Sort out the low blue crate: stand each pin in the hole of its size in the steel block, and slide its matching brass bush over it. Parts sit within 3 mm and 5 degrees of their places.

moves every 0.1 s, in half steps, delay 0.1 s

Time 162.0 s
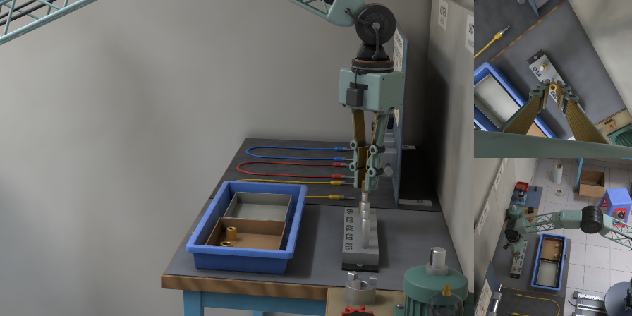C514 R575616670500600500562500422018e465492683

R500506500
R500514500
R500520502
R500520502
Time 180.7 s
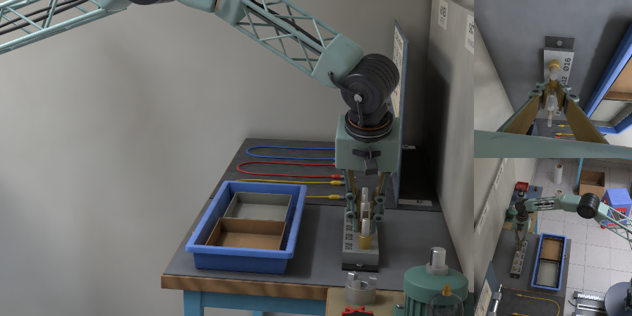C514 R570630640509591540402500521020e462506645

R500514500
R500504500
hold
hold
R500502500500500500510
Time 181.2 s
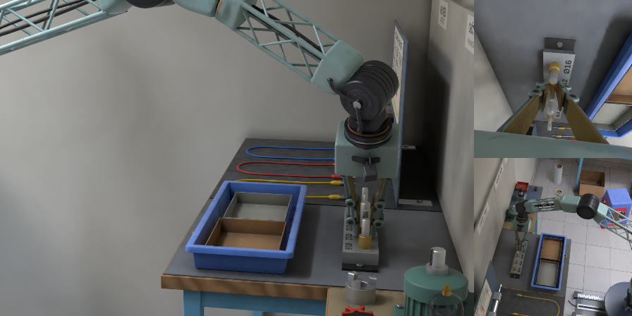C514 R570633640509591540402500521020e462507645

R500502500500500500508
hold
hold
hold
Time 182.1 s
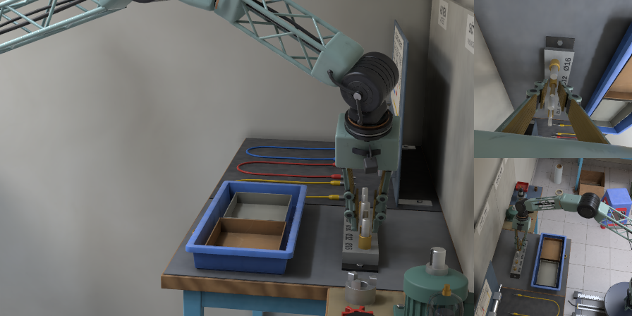C514 R570627640509591540402501521028e461503645

R449454510479480491500
R435482512477476491500
R431502513475474493500
R431504513475472495500
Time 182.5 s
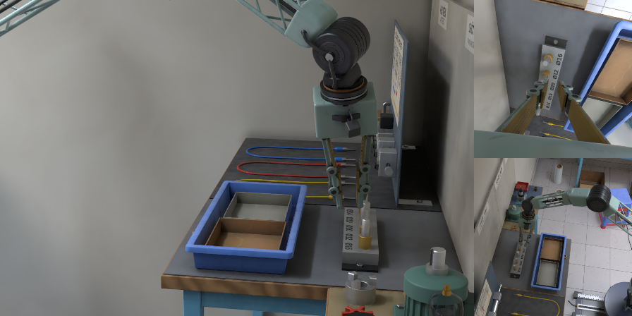C514 R560617642514595528401512506028e451479652

R433504512477470497500
R433506510477470497500
R435506512477470497500
R437506512479470497504
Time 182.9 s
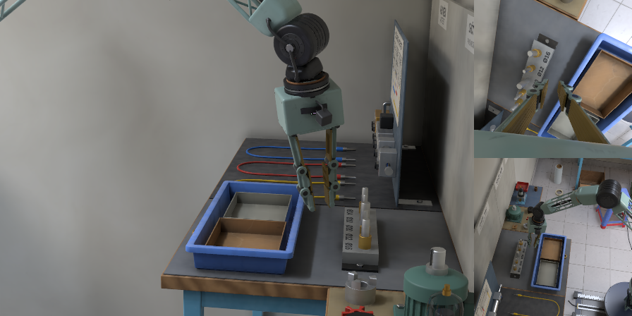C514 R544618644516598515403518482028e442464660

R437506512481470496500
R437504512481470496500
R437504514481470496500
R439506512482470498500
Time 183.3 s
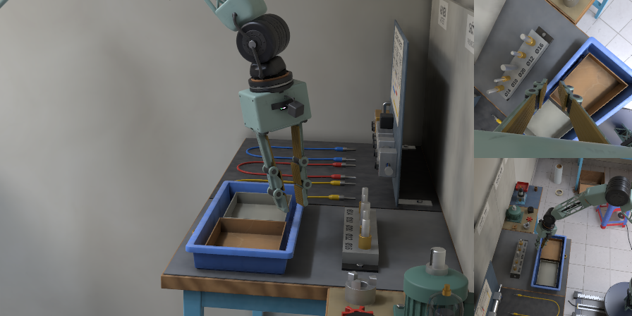C514 R530619646520598504412520458032e434453665

R439506512482470498500
R437506512484470498506
R437506512486470498500
R437506512486468498497
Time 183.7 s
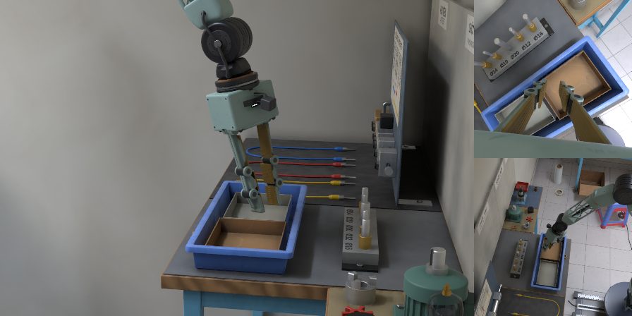C514 R516621648525597496425517436039e427445670

R437506512485468496500
R437506512485468496500
R435508512486468498500
R435508512488468498500
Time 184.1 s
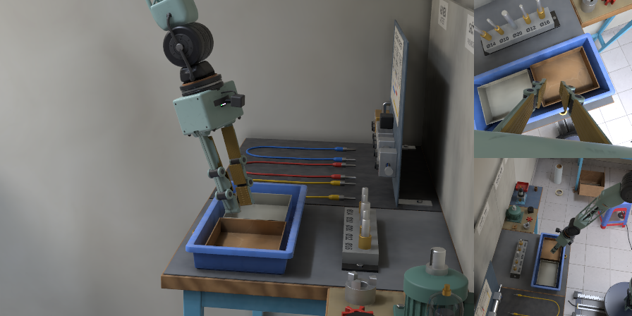C514 R502622651532595492444512418038e420439672

R431506511487468496500
R429508511489468495500
R429514515490468497503
R433522514490470497500
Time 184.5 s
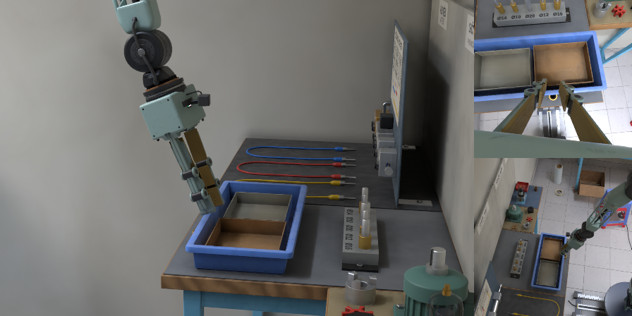C514 R487623653539592491467505406036e415435671

R453538510494478501500
R476546503499488504500
R494532501
R498510500500498504500
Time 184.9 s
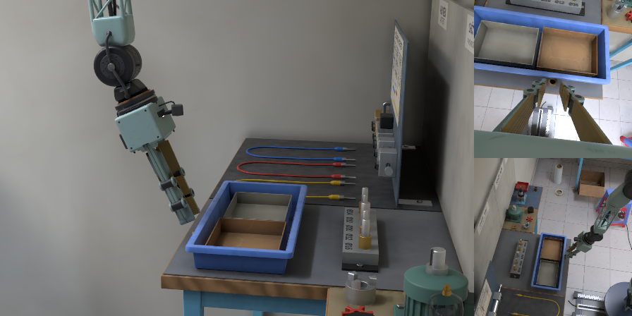C514 R476631655542591493484500401038e418438668

hold
hold
hold
hold
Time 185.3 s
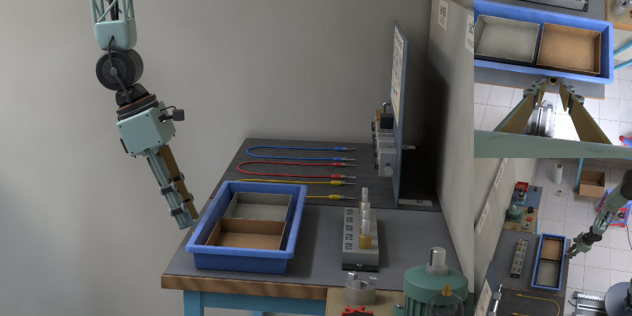C514 R476632655540591494485500401038e419439667

R506512499
R512524499
R512530499
R510528499
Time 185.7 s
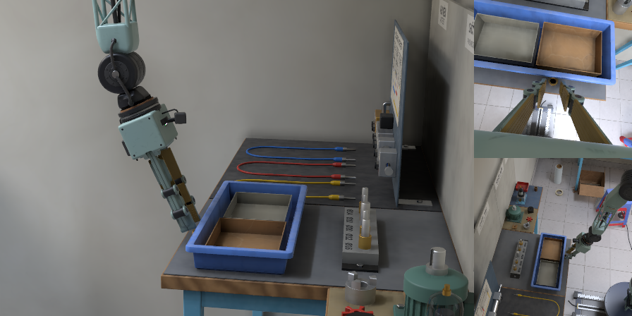C514 R478635655540591494485500401038e422441667

R510522497
R508520497
R504510500
hold
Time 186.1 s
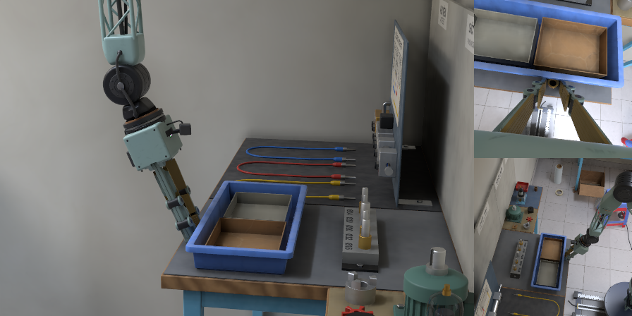C514 R479640654540592494485500401038e427446665

hold
R500500500500500500462
hold
hold
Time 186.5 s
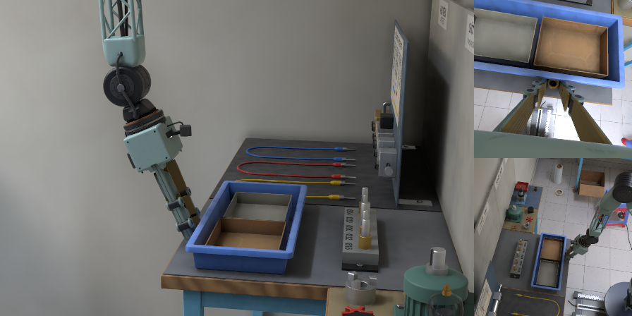C514 R480640654540591494485500401038e427446665

hold
hold
hold
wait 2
R484484502
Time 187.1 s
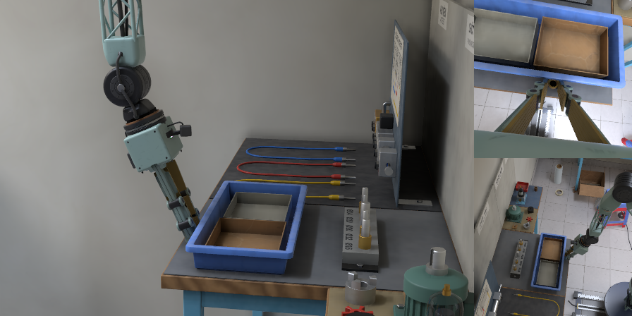C514 R480640654540591494485500401028e427446665

R470464504
R476432503500500496500
R494410503497502494500
R512400501497502494500
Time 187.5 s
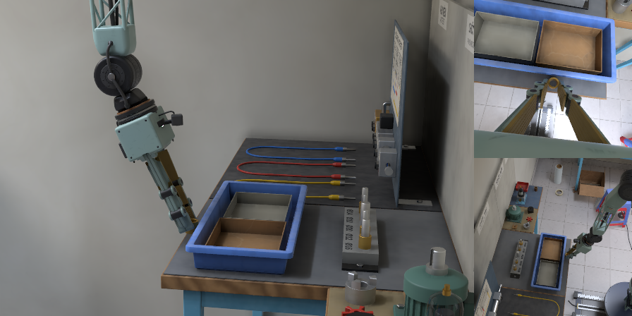C514 R476632655542591493485500401028e420439667

R530404500495500493500
R558424499495498495500
R581442500
R597468500
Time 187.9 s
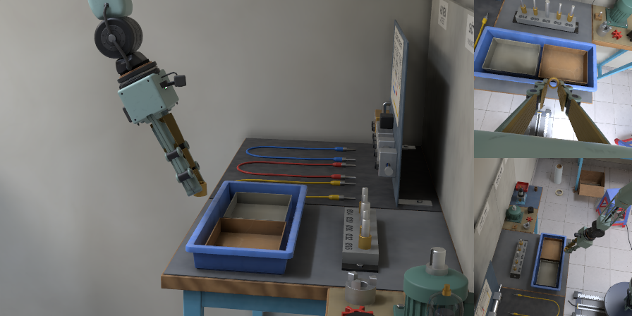C514 R482612655546589491485497401028e404427674

R603488499498498498500
R607500501498498498500
R605500499500500498500
R603500499
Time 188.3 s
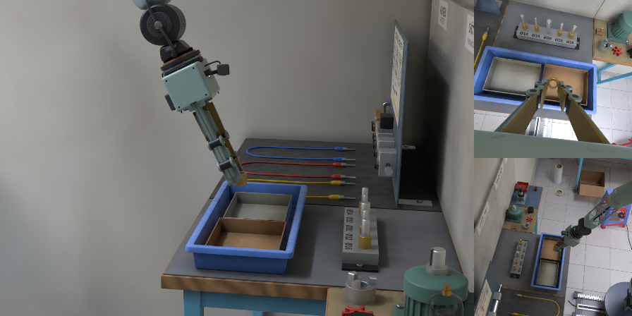C514 R504608656543590490486496401028e410430677

R603504501500500498500
R604504497500500498500
R604502497502500498500
R603502501
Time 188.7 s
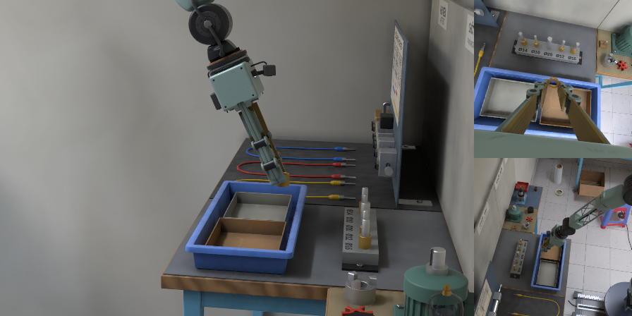C514 R527608656541591490485496401028e421438678

R605502499501502496500
R605504499501502496500
R603504499501500496500
R603506499503500496500
